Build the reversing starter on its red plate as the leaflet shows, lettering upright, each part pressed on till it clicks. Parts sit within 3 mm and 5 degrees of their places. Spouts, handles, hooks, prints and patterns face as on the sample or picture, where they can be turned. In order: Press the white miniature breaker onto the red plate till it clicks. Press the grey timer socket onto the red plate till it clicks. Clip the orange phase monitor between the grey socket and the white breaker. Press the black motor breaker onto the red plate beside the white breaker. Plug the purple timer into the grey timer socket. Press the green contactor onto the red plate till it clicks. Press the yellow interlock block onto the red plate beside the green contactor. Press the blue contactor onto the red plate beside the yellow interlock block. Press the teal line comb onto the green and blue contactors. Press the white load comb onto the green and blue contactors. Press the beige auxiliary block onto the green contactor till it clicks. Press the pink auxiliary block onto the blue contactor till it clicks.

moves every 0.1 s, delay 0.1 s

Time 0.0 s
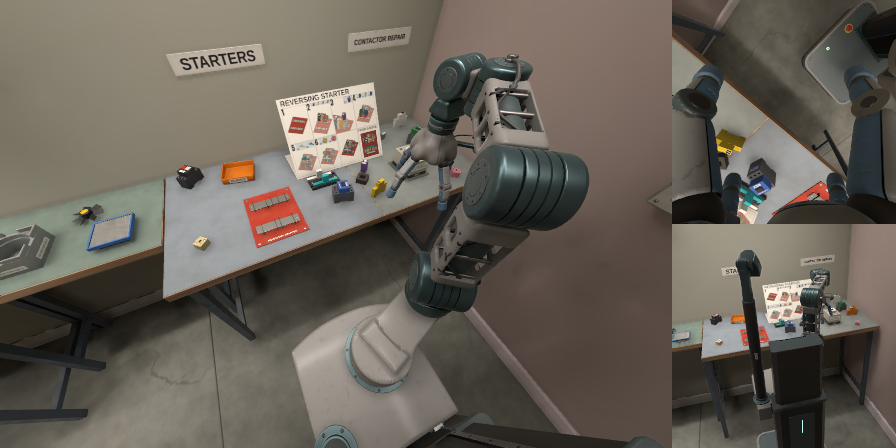C552 R559605368500600500409500459161t500407658i593500658m500593658r407500658e558549301

hold
R500497500
R500491500e500491500
R500482500e500482500
R500474500e500477499
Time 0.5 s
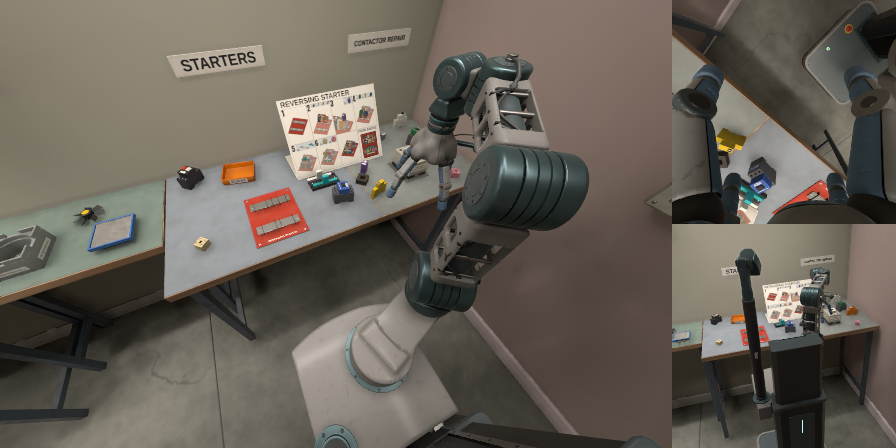C552 R559605368500600500409500459161t500407658i593500658m500593658r407500658e558550301

R500471500e499477497
R500472500e499477497
R500475500e500478500
R500479500e500478503
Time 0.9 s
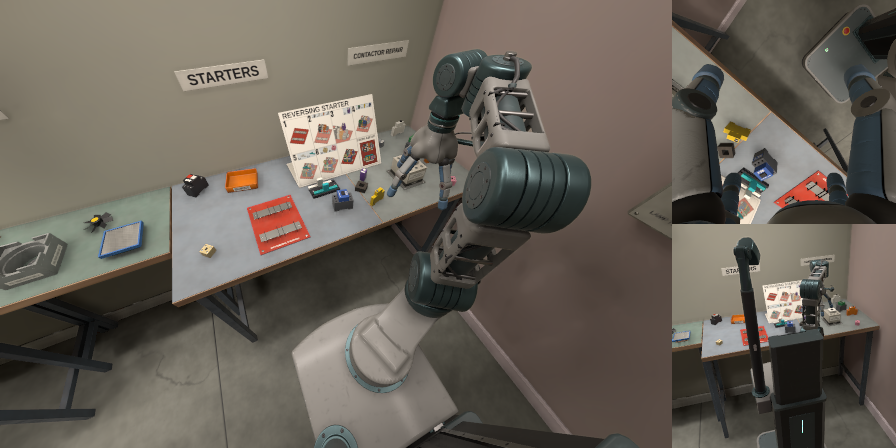C552 R559604369501600501409501459161t500407658i593500658m500593658r407500658e557550300

R500486500e501481505
R499494500
hold
hold
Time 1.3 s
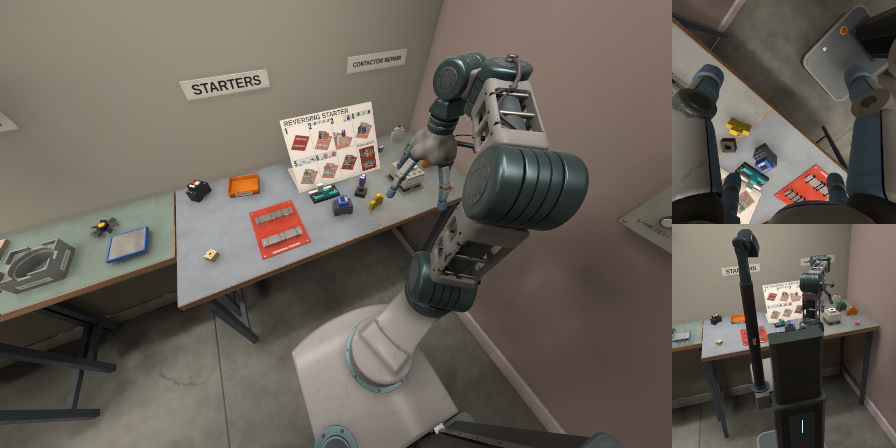C552 R559605369500600500409500459161t500407658i593500658m500593658r407500658e558549301

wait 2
Ri501500500r499500500
Ri507500497r493500497
Ri517500491r483500491
Ri519500489r481500489
Ri522500486r478500486
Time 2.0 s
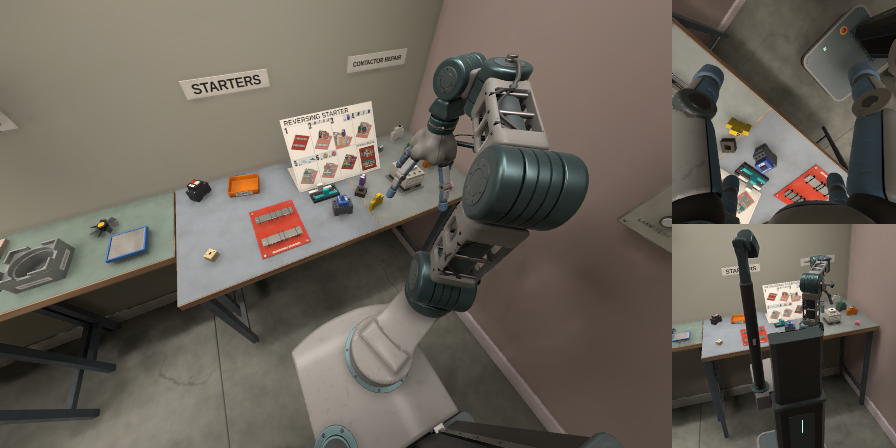C552 R559605369500600500409500459161t500407658i600500655m500593658r400500655e558549301

Ri516500488r484500488
Ri511500491r489500491
hold
hold
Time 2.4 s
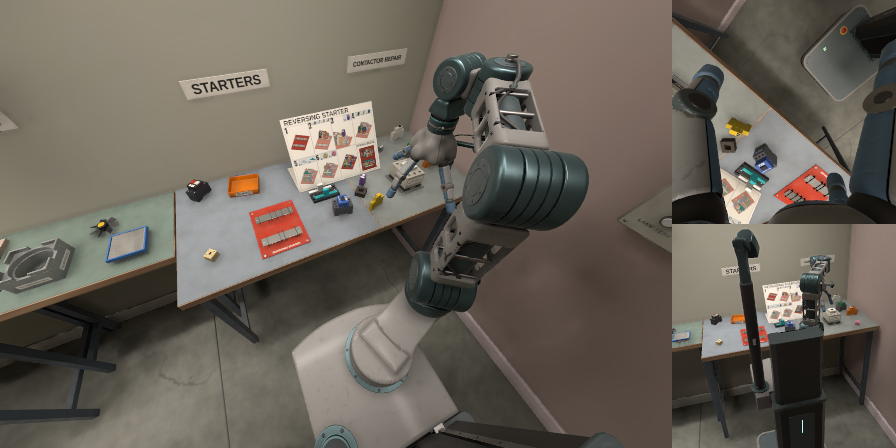C552 R559605369500600500409500459161t500407658i622500640m500593658r378500640e558549301

R494500498t500508500m500492500
R485500496t500512500m500488500
R471500492t500511500m500489500
R459500489t500511499m500490499e499500492
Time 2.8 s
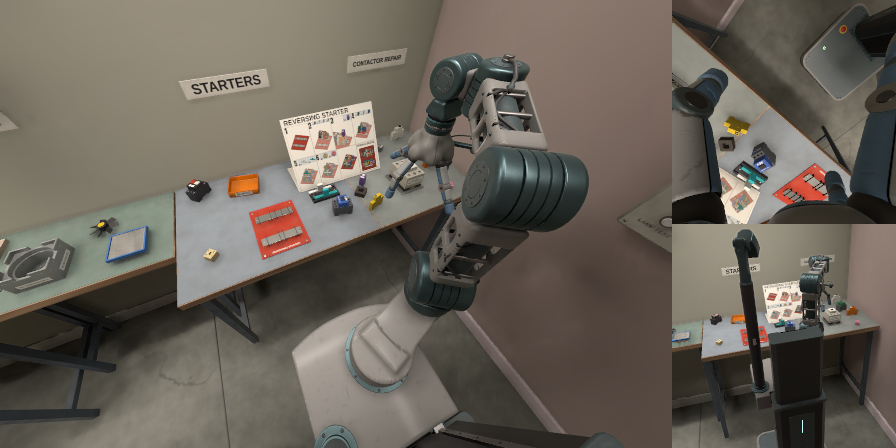C552 R556605368500600500409500459153t500414658i624500638m500586658r376500638e557549300

R450500487t500511500m500490500e505499495
R446501486t500502500m500496500e506500500
R444502486t500513501i498500502m500479501r502500502e504500504
R444503486t500501500i500500499m500499500r500500499e500500508
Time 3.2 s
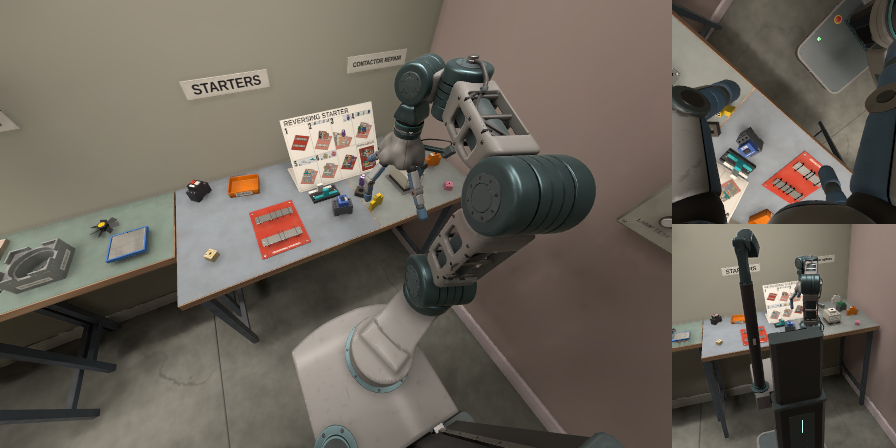C552 R537605362501600500409501459130t500426658i624500638m500575658r376500638e557549298

R448503486t500513500i499500501m500482500r501500501e496500510
R453503488t500497499i501500499m500505499r499500499e494500511
R465503491e495500510
R478502494e497500508
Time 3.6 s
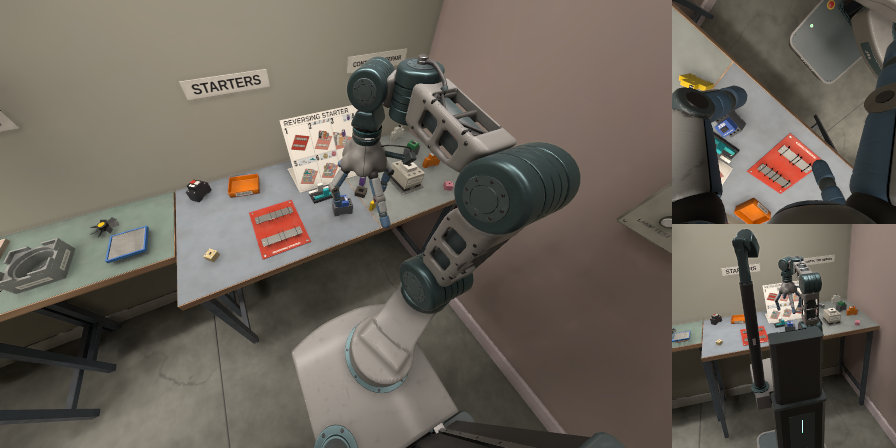C552 R515605356501600500409501459109t500435658i623500639m500563659r377500639e556549301

R490502498e499500504
hold
R500501500
hold
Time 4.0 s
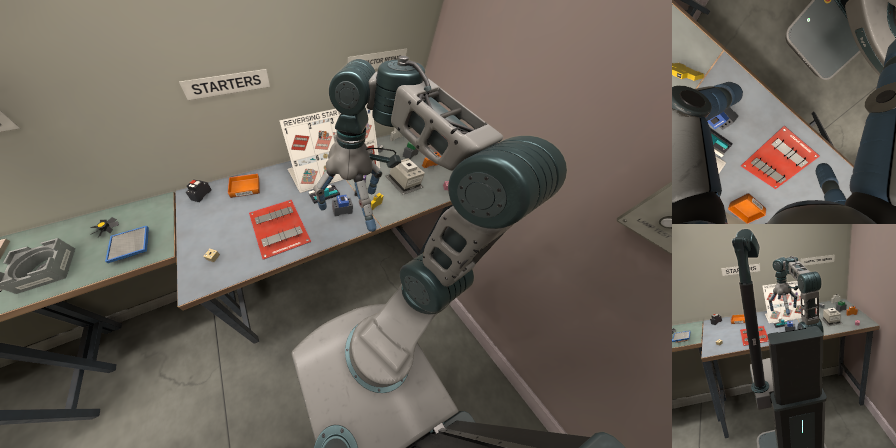C552 R509605355500600500409500459123t500429657i624500638m500571658r376500638e555549304

hold
B498500493
B494500482
B489500468
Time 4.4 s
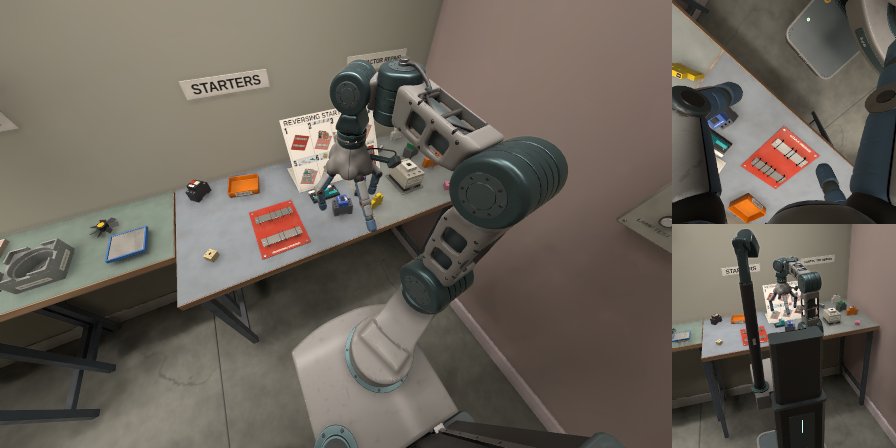C552 R509605355500600500409500459123t500429657i624500638m500571658r376500638e555549303

B486501456
R501500500 B483501446
B480501439
B477501433
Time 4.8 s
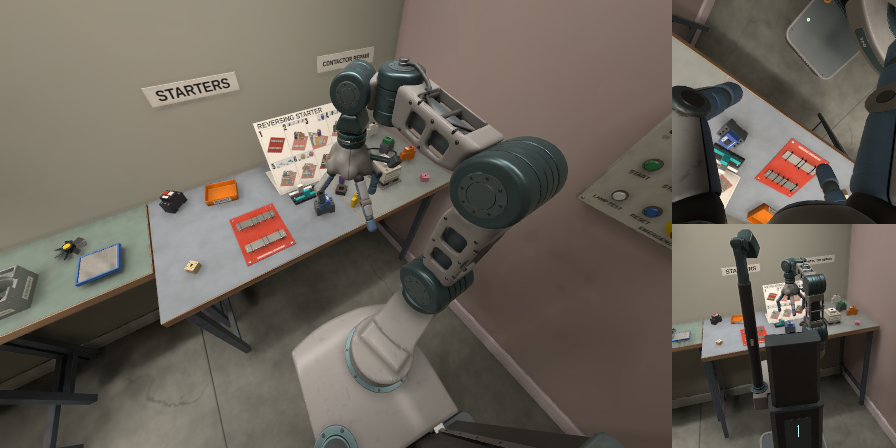C552 R509605355500600500409500459123t500429657i624500638m500571658r376500638e555549303

B476502428
B476502426
B476502428
B476502431
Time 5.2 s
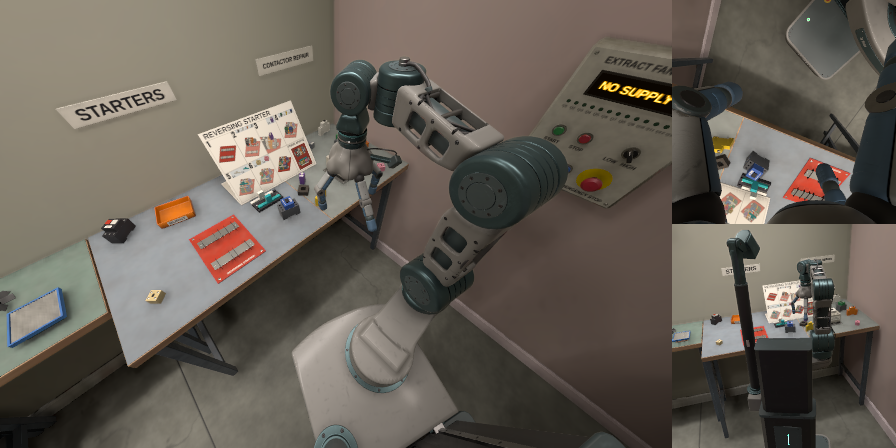C552 R509605355500600500409500459123t500429657i624500638m500571658r376500638e555549303

B478501435
B480501443
B483501451
B487501460
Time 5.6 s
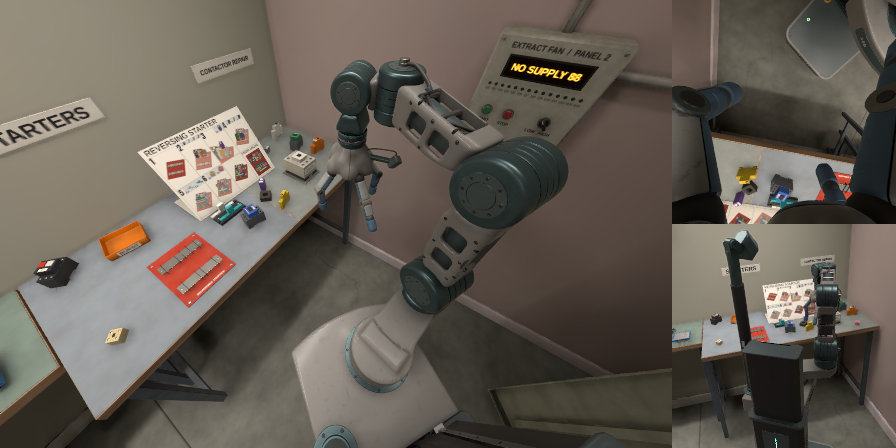C552 R509605355500600500409500459123t500429657i624500638m500571658r376500638e555549303

B491501472
B495500485
R498500500 B501500494
B510500490
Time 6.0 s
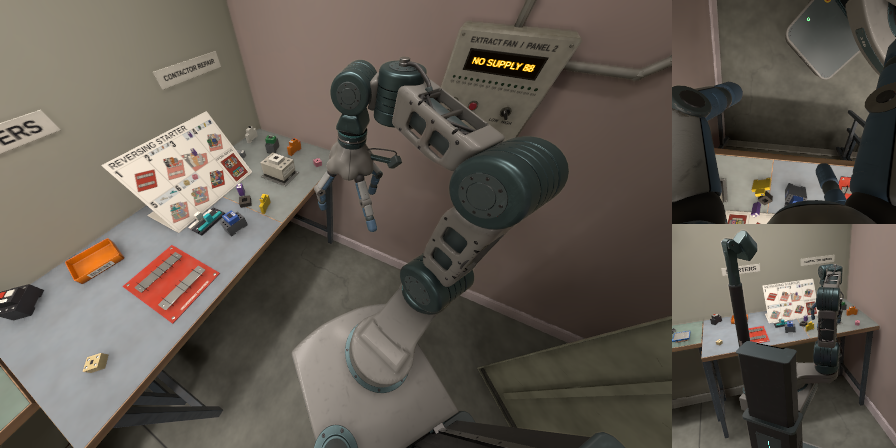C552 R509605355500600500409500459123t500429657i624500638m500571658r376500638e555549303

R499500501 B520500477
B531499461
R501501502 B541498449
R501501502 B549498441
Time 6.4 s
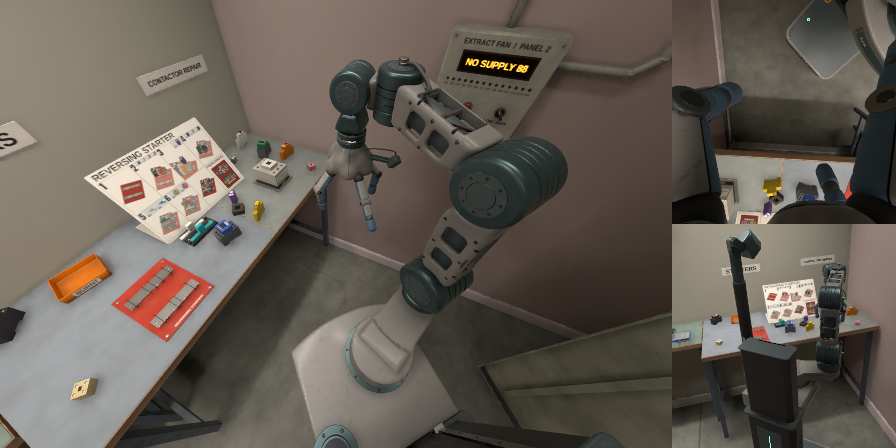C552 R509605355500600500409500459123t500429657i624500638m500571658r376500638e555549304

B555497436
B559496429
B562496425
B563495426
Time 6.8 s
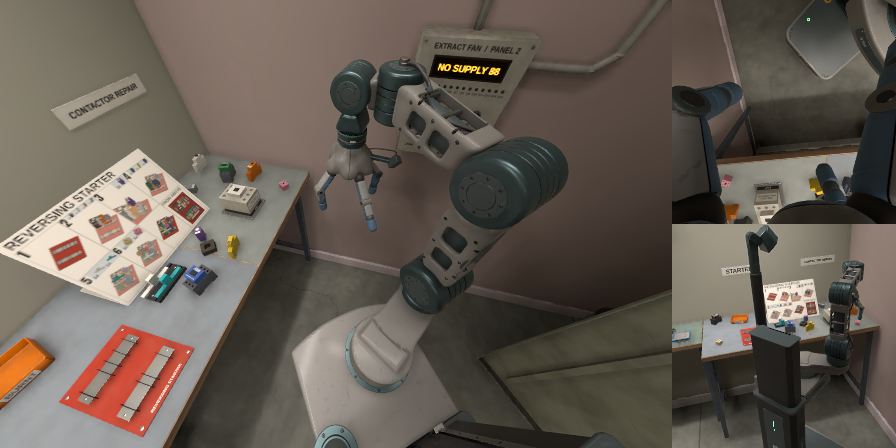C552 R509605355500600500409500459123t500429657i624500638m500571658r376500638e555549303

B562496428
B559496433
B554496439
B547497446
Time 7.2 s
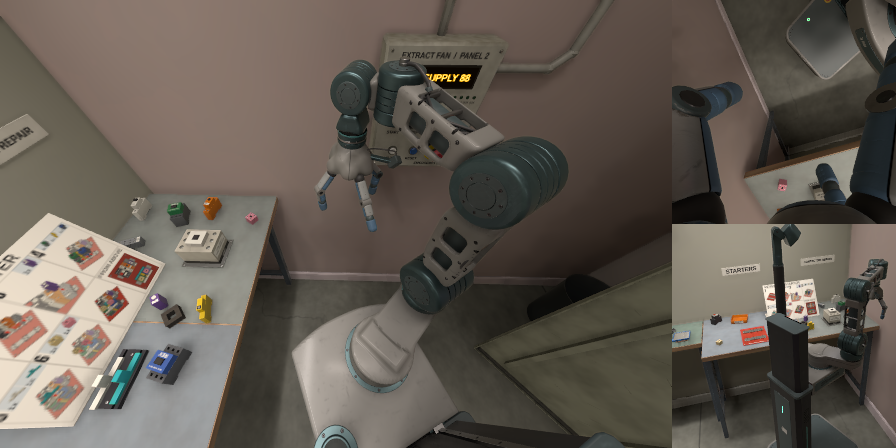C552 R509605355500600500409500459123t500429657i624500638m500571658r376500638e555549303

B538498458
B528498469
B517499481
R500499499 B507499495
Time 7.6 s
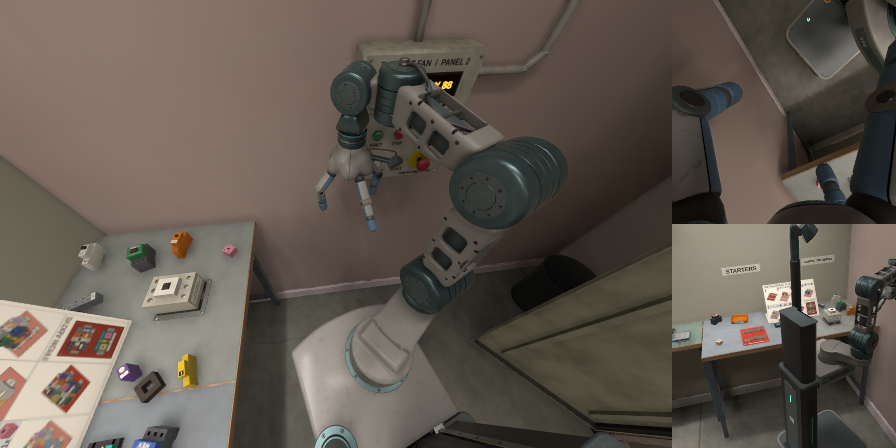C552 R509606355500600500409500459123t500429657i624500638m500571658r376500638e555549303

R499499498 B502499504
B502499511
B505499519
B508499527
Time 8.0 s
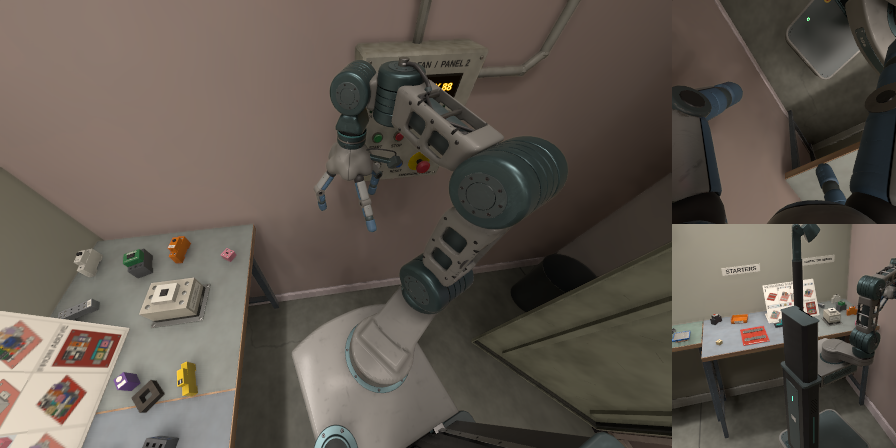C552 R509605355500600500409500459123t500429657i624500638m500571658r376500638e555549304

B510500535
R499500500 B511500543
B513500549
B515500555
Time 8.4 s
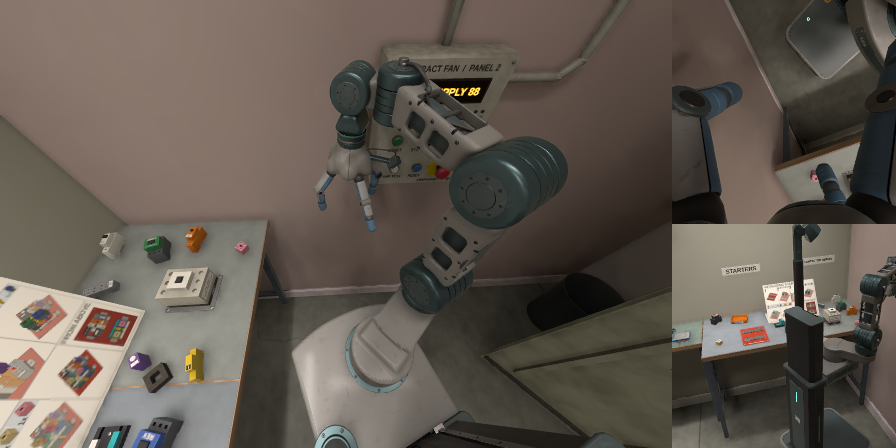C552 R509605355500600500409500459123t500429657i624500638m500571658r376500638e555549303

B516500562
B518501568
B519501573
B520501577
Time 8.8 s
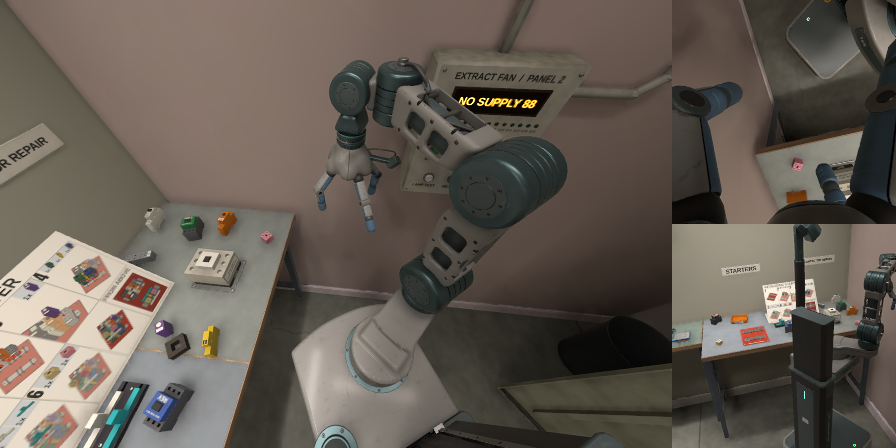C552 R509605355500600500409500459123t500429657i624500638m500571658r376500638e555549304

B521501581
B522501584
R499500500 B523502586
B523502587
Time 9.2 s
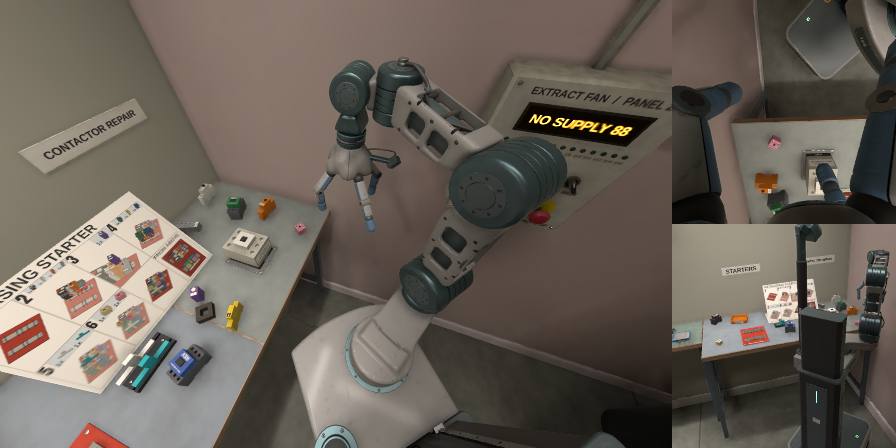C552 R509605355500600500409500459123t500429657i624500638m500571658r376500638e555549303

B523502586
B523502584
B522502583
B521502581
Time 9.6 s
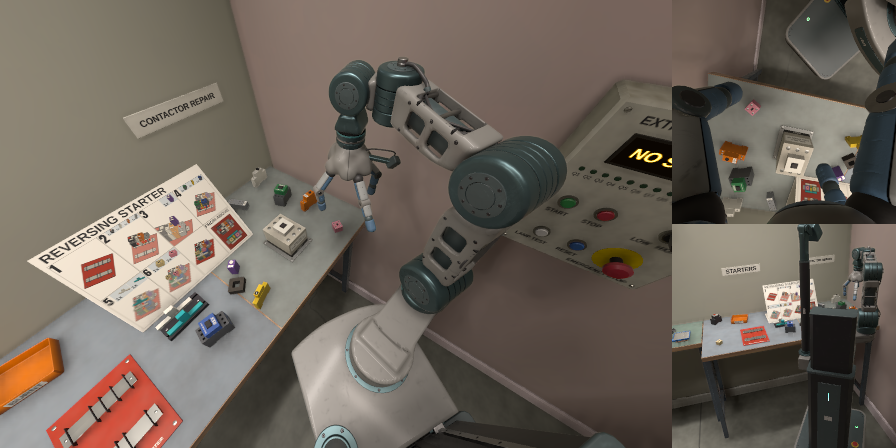C552 R509605355500600500409500459123t500429657i624500638m500571658r376500638e555549304

B521502578
B520502573
B519502568
B517502562
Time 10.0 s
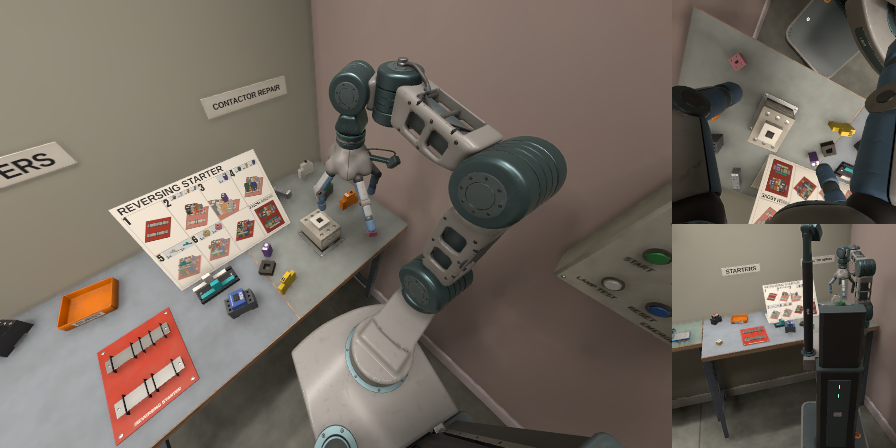C552 R509605354500600500409500459123t500429657i624500638m500571658r376500638e555549303

B516501556
B514501549
B512501543
B510501536
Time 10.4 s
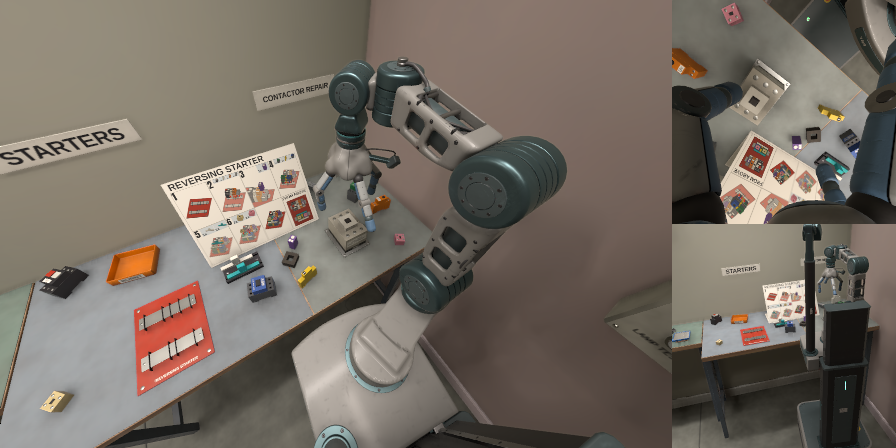C552 R509605355500600500409500459123t500429657i624500638m500571658r376500638e554549305

R501499500 B508501528
B506501521
R501500500 B504501513
B502501505
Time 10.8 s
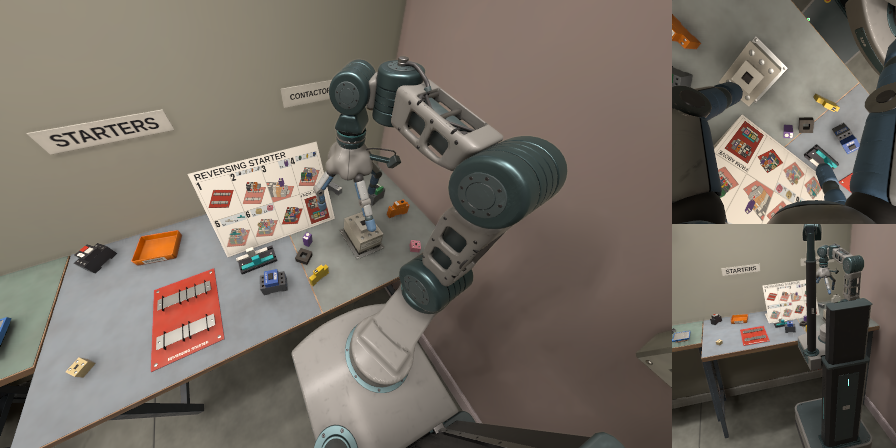C552 R509605355500600500409500459123t500429657i624500638m500571658r376500638e555549303

hold
hold
hold
hold
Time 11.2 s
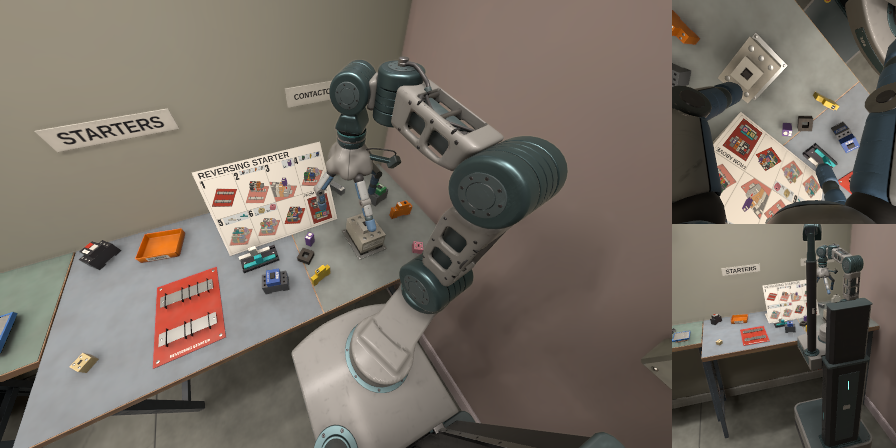C552 R509605355500600500409500459123t500429657i624500638m500571658r376500638e555549303

R501501505t500510500m500491500e494501494 B500500500
R502503509t500512500m500489500e486503489
R501507516501503501500t500512500m500489500e478505488
R505508524502507502500t500512500m500489500e477503493
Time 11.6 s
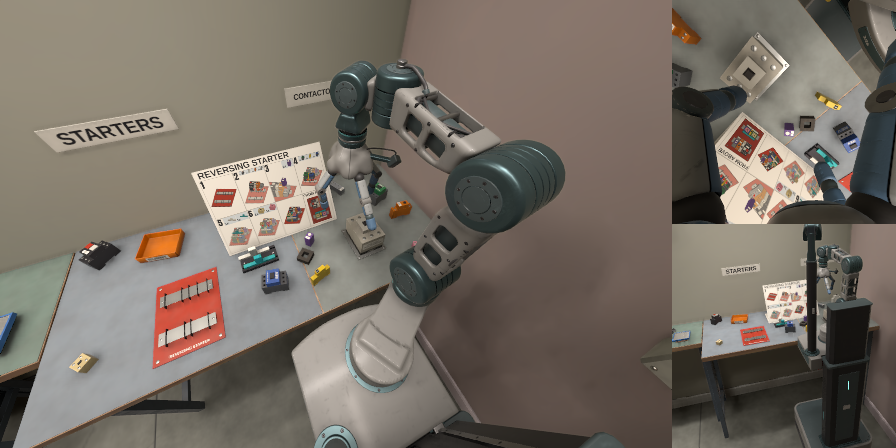C552 R509606357499600500409499459109t500437657i624500638m500565658r376500638e552550301

R509510533503510503500t500512500m500489500e482500503
R510512540504513504500t500512500m500488500
R510515544506515505500t500512500m500488500
R511517545506516505500t500512500m500487500
